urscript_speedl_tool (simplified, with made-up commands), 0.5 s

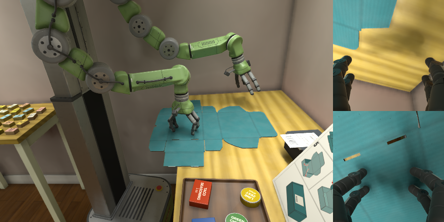R 30 503 812, 1 100 0, -90 1 43, 75, tips 18 -46 146, 18 46 146, -18 46 146, -18 -45 146. L 387 421 1037, 34 94 -4, -14 9 99, 126, tips 19 74 147, 18 -74 147, -18 -74 147, -18 74 147. Base. Camera 521, -5 44 89, 99 10 0

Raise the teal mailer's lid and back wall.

right: speedl(in_tool([0.003, 0.008, -0.009, 0.53, -0.18, 0.00]), a=5)
right: rq_move(104)
right: set_thumb([0.000, 0.000, 0.000])
right: set_index([0.000, 0.000, 0.000])
right: set_middle([0.000, 0.000, 0.000])
right: set_ring([0.000, 0.000, 0.000])
left: speedl(in_tool([0.000, 0.000, -0.001, 0.00, 0.00, 0.00]), a=5)
left: rq_move(0)
left: set_thumb([0.000, 0.000, 0.000])
left: set_index([0.000, 0.000, 0.000])
left: set_middle([0.000, 0.000, 0.000])
left: set_ring([0.000, 0.000, 0.000])
set_base([0.000, 0.000, 0.000])
